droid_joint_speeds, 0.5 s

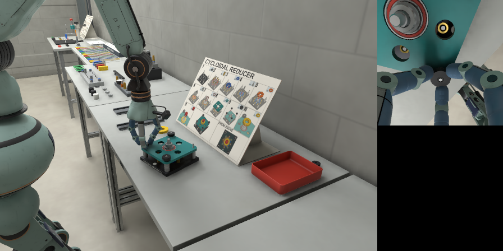R joints 37 35 122 9 19 147, 320 -249 869, 0 0 -100, -98 22 0, 21, tips 0 -18 146, 18 7 146, -14 11 145. Torso joints 318. Base. Camera -131 -946 1305, 62 67 -42, 73 -68 0

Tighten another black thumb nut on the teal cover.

[0.00, -0.19, 0.02, -0.08, 0.16, 0.07, 0.78, 0.000, -0.017, 0.003, 0.015, 0.006, 0.004, -0.015, 0.010, 0.004, 0.000, 0.000, 0.000, 0.000]
